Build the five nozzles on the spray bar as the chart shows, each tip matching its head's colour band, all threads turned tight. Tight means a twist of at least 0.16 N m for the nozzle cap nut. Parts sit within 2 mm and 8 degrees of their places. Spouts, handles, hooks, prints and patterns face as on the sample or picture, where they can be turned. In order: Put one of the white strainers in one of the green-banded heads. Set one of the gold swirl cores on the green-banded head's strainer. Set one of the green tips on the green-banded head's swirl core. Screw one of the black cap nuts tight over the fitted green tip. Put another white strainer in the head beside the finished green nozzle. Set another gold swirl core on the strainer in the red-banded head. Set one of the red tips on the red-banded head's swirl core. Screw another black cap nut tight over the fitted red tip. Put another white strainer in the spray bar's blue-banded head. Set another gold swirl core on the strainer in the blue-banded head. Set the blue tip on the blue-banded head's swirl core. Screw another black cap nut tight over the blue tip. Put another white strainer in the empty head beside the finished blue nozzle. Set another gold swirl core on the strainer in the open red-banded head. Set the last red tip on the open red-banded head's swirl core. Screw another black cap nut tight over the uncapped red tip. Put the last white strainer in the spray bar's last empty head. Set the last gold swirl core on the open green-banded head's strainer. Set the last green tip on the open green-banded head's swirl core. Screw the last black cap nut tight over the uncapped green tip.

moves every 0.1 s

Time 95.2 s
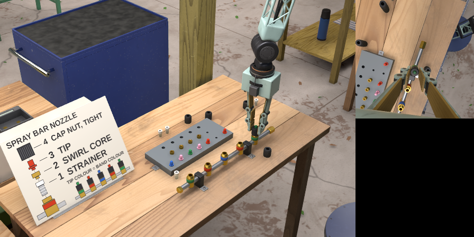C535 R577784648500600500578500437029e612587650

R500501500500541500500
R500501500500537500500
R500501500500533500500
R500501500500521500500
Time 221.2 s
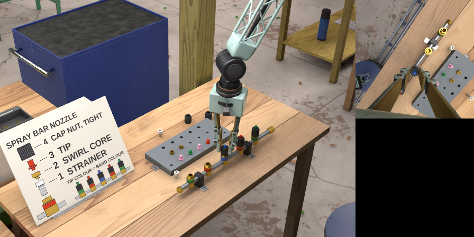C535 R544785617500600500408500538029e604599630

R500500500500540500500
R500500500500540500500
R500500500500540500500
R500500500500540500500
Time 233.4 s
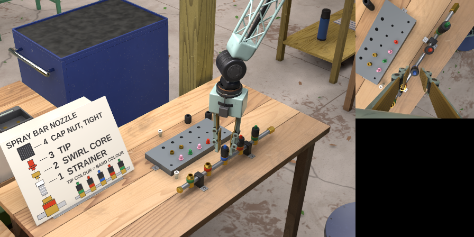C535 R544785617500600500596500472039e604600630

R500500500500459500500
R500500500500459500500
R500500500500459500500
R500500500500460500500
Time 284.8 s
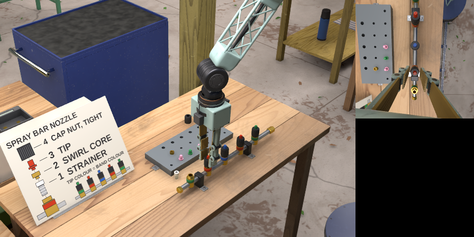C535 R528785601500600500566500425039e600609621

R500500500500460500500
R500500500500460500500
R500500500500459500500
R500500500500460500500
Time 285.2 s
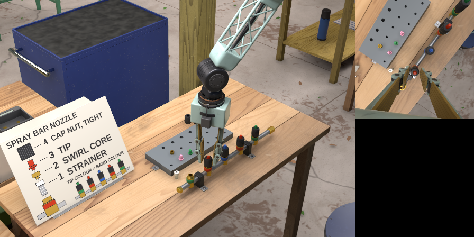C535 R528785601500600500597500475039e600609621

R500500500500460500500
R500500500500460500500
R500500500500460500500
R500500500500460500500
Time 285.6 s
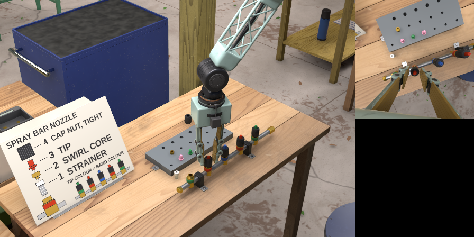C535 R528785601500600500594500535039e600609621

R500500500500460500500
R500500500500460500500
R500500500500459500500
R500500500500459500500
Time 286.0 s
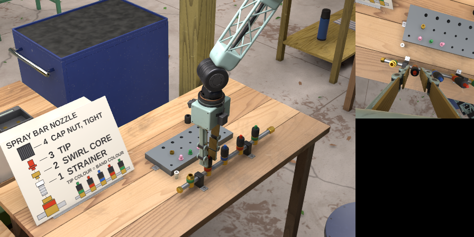C535 R528785601500600500557500582039e600609621

R500500500500460500500
R500500500500460500500
R500500500500460500500
R500500500500460500500
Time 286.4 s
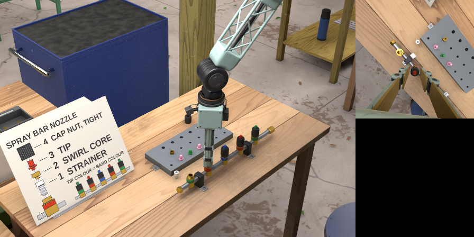C535 R528785601500600499500501600039e600609621

R500500500501460500500
R500500500501460500500
R500500500500460500500
R500500500500460500500
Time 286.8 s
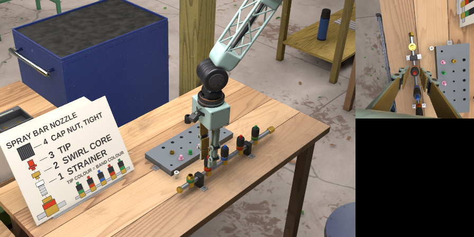C535 R528785601500600500437500578040e599609621

R501500500500460500500
R501500500500460500500
R500500500500460500500
R499500500500460500500
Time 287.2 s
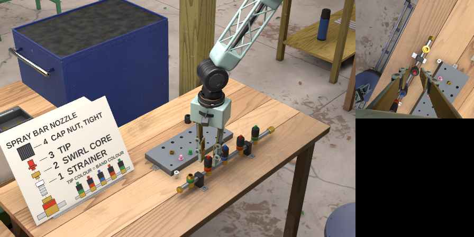C535 R528785601500600500407500536039e600609621

R500500500500459500500
R500500500500460500500
R500500500500462500500
R500500500500465500500
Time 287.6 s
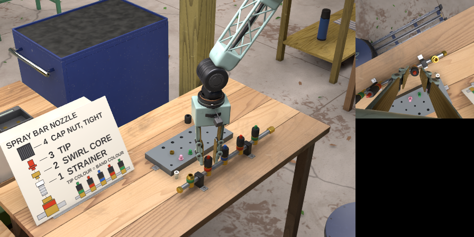C535 R528785601500600500403500477039e600609621

R500500500500474500500
R500500500500488500500
hold
hold
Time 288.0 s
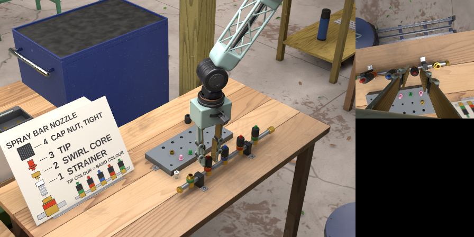C535 R528785601500600500411500454040e599609621

R500500500500501500481
hold
R500500500500500500500
hold
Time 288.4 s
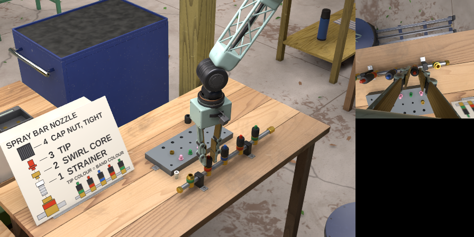C535 R528785601500600500411500455030e599609621

hold
hold
R500500500500509500500
R500500500500524500500
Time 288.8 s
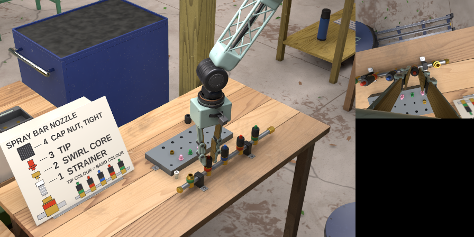C535 R528785601500600500407500464029e599609621

R500500500500535500500
R500500500500539500500
R500500500500540500500
R500500500500540500500
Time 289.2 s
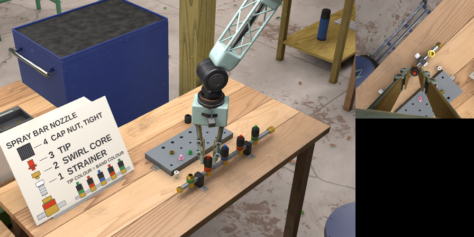C535 R528785601500600500402500521029e599609621

R500500500500540500500
R500500500500540500500
R500500500500541500500
R500500500500540500500
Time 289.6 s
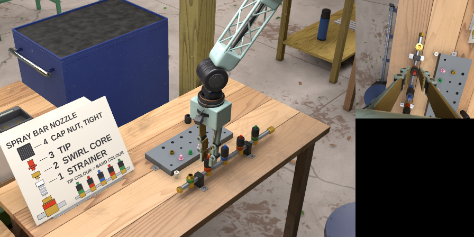C535 R528785601500600500432500573029e599609621

R500500500500540500500
R500500500500541500500
R500500500500541500500
R500500500500540500500
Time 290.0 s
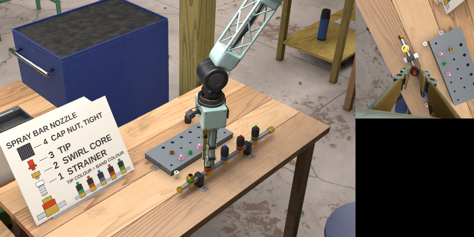C535 R528785601500600500486500599029e599609621

R500500500500540500500
R500500500500540500500
R500500500500540500500
R500500500500541500500
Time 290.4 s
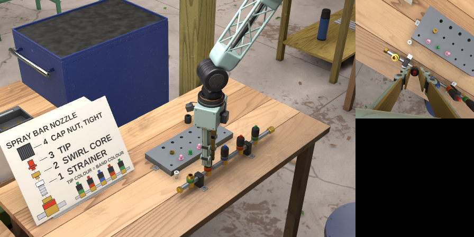C535 R528785601500600500544500590029e599609621

R500500500500541500500
R500500500500541500500
R500500500500540500500
R500500500500540500500
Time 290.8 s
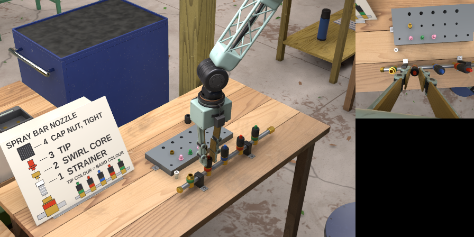C535 R528785601500600500588500548029e599609621

R500500500500540500500
R500500500500540500500
R500500500500540500500
R500500500500540500500
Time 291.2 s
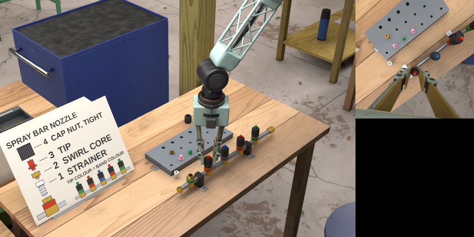C535 R528785601500600500599500490029e599609621

R500500500500541500500
R500500500500541500500
R500500500500540500500
R500500500500540500500
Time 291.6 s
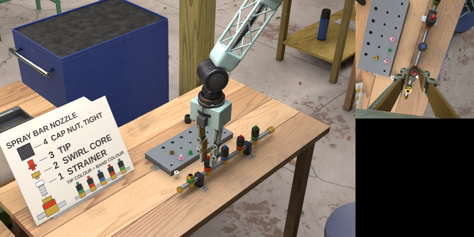C535 R528786601500600500576500435029e599609621

R500500500500537500500
R500500500500533500500
R500500500500521500500
hold
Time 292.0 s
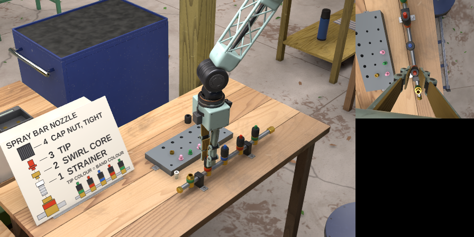C535 R528786601500600500545500411029e599609621

hold
R500500500500500500510
hold
hold
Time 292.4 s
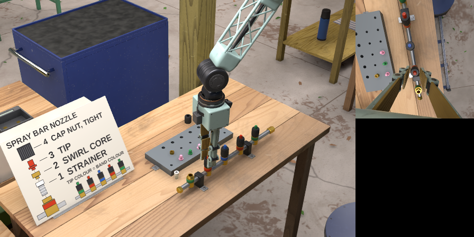C535 R528786601500600500545500410040e599609621

hold
R500500500500498500500
R500500500500486500500
R500500500500472500500
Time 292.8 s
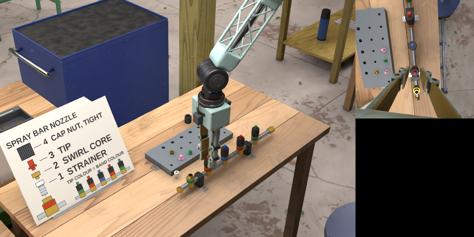C535 R528786601500600500557500418039e599609621

R500500500500463500500
R500500500500460500500
R500500500500459500500
R500500500500460500500
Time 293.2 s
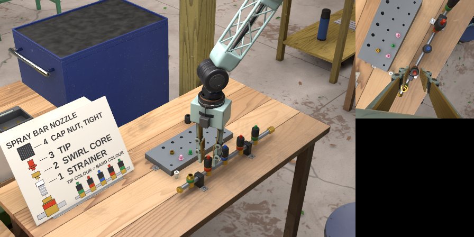C535 R528786601500600500593500464039e599609621

R500500500500460500500
R500500500500459500500
R500500500500459500500
R500500500500460500500
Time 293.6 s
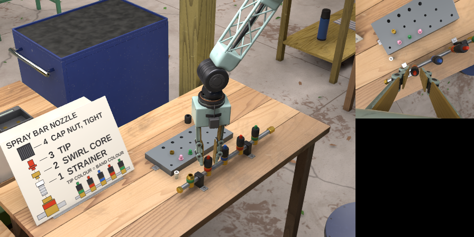C535 R528786601499600500597501524039e599609621

R500500500500460499500
R500500500500459499500
R500500500500460500500
R501500500500460500500
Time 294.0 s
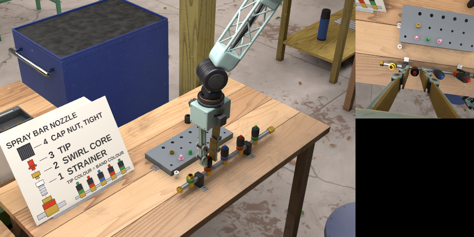C535 R528785601500600500566500575039e599609621

R500500500500460500500
R500500500500460500500
R500500500500460500500
R500500500500459500500
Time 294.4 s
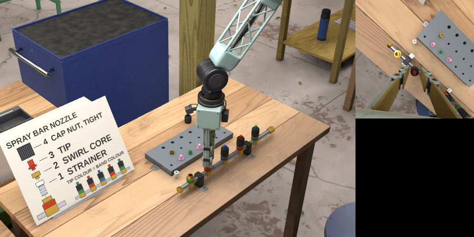C535 R528785601500600500512500599039e599609621

R500500500500459500500
R500500500500460500500
R500500500500460500500
R500500500500460500500
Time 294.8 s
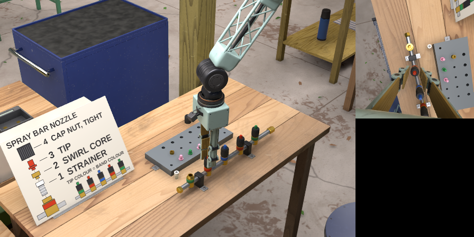C535 R528786601500600500453500588039e599609621

R500500500500460500500
R500500500500459500500
R500500500500460500500
R500500500500460500500
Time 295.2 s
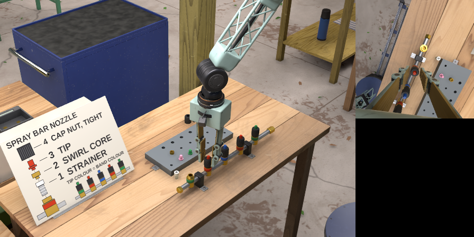C535 R528785601500600500411500546039e599609621

R500500500500462500500
R500500500500466500500
R500500500500478500500
R500500500500491500500
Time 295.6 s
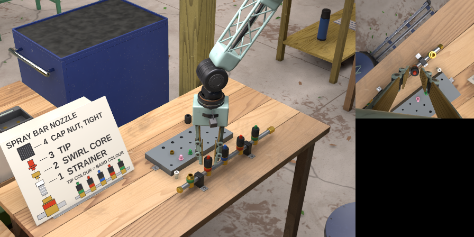C535 R528785601500600500400500506040e599609621

hold
R500500500500501500481
hold
hold
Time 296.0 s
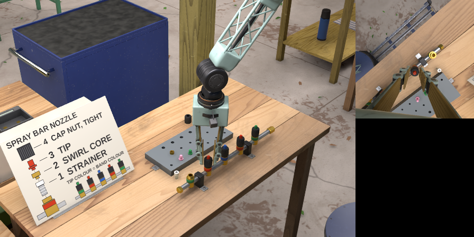C535 R528785601500600500400500506030e599609621

hold
hold
R500500500500511500500
R500500500500526500500
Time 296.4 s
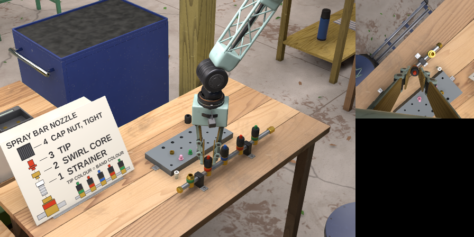C535 R528785601500600500402500517029e599609621

R500500500500536500500
R500500500500540500500
R500500500500541500500
R500500500500541500500
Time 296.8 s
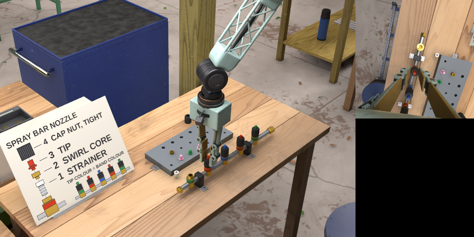C535 R528786601500600500428500570029e599609621

R500500500500541500500
R500500500500542500500
R500500500500541500500
R500500500500541500500
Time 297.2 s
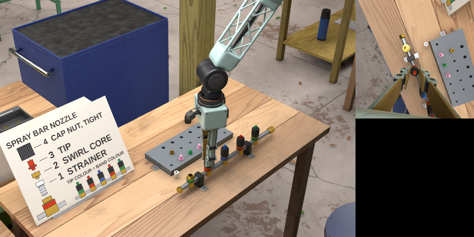C535 R528786601500600500482500598029e599609621

R500500500500541500500
R500500500500541500500
R500500500500541500500
R500500500500542500500
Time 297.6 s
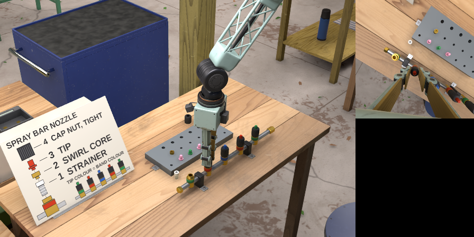C535 R528786601500600500542500591029e599609621

R500500500500542500500
R500500500500541500500
R500500500500541500500
R500500500500541500500
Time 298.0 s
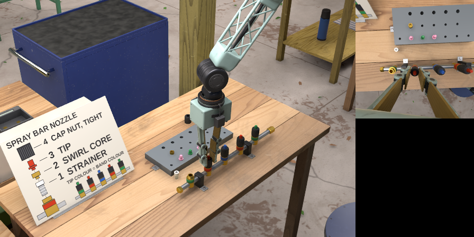C535 R528786601500600500587500549029e599609621

R500500500500541500500
R500500500500541500500
R500500500500541500500
R500500500500541500500
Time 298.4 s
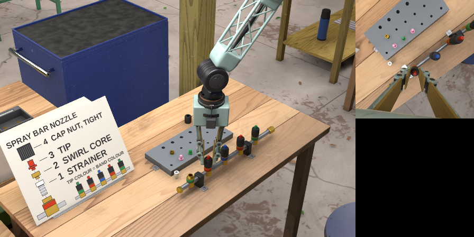C535 R528786601500600500599500489029e599609621

R500500500500542500500
R500500500500542500500
R500500500500539500500
R500500500500534500500
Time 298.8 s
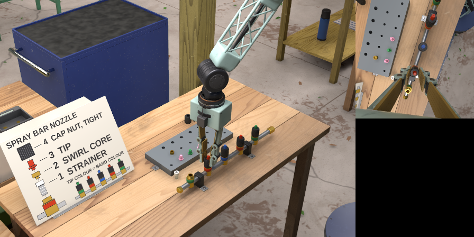C535 R528786601500600500577500436029e599609621

R500500500500523500500
R500500500500510500500
hold
hold
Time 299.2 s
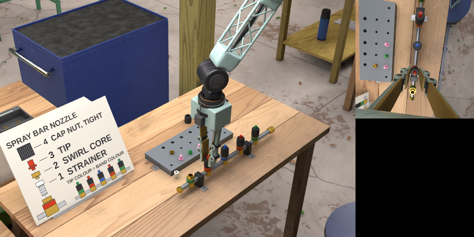C535 R528786601500600500566500425029e599609621

R500500500500510500500
R500500500500519500500
R500500500500515500500
hold
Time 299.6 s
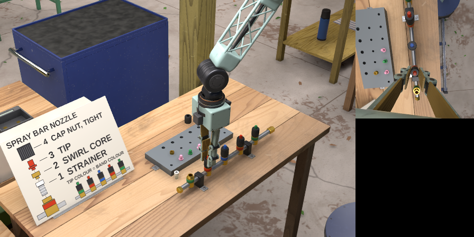C535 R528786601500600500551500414029e599609621

hold
hold
R500500500500500500510
hold
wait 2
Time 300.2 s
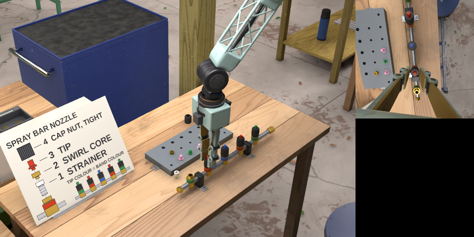C535 R528786601500600500551500414039e599609621

hold
hold
R500500500500494500500
R500500500500483500500
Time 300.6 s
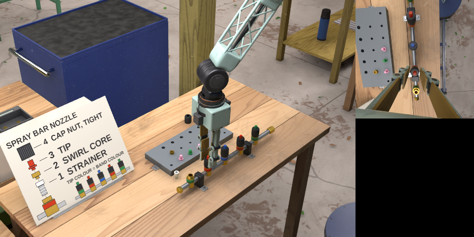C535 R528786601500600500557500418039e599609621

R500500500500476500500
R500500500500475500500
R500500500500482500500
R500500500500491500500
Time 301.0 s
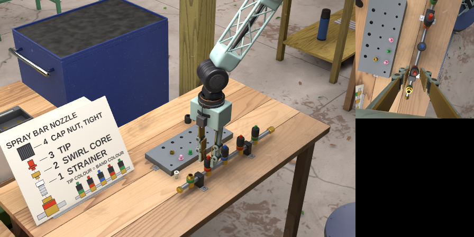C535 R528786601500600500579500439039e599609621

hold
hold
R500500500500501500481
hold
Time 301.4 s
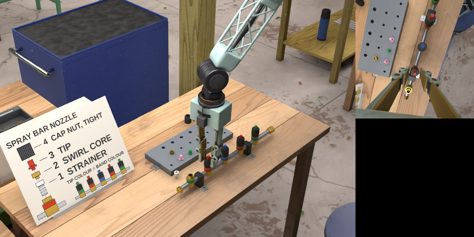C535 R528786601500600500579500439039e599609621

hold
hold
hold
hold
